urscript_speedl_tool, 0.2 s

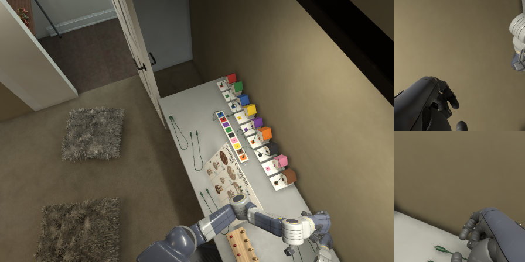R 583 1449 106, -19 89 42, 91 0 41, 11, tips 18 28 107, 18 65 108, 6 43 74, -10 40 66, -21 39 59. L 434 1055 142, 22 76 61, -94 0 35, 12, tips 18 -28 106, 18 -65 107, 7 -44 75, -10 -41 66, -21 -39 59. Base. Camera 1607, -3 89 45, 100 3 0

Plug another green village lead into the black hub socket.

speedl(in_tool([-0.103, -0.003, 0.178, 0.00, 0.01, 0.04]), a=5) # right
rq_move(224) # right
set_thumb([0.000, 0.000, 0.000]) # right
set_index([0.000, 0.000, 0.000]) # right
set_middle([0.000, 0.000, 0.000]) # right
set_ring([0.000, 0.000, 0.000]) # right
set_little([0.000, 0.000, 0.000]) # right
speedl(in_tool([0.000, 0.000, 0.000, 0.00, 0.00, 0.00]), a=5) # left
rq_move(223) # left
set_thumb([0.000, 0.000, 0.000]) # left
set_index([0.000, 0.000, 0.000]) # left
set_middle([0.000, 0.000, 0.000]) # left
set_ring([0.000, 0.000, 0.000]) # left
set_little([0.000, 0.000, 0.000]) # left
set_base([0.000, 0.000, 0.00])
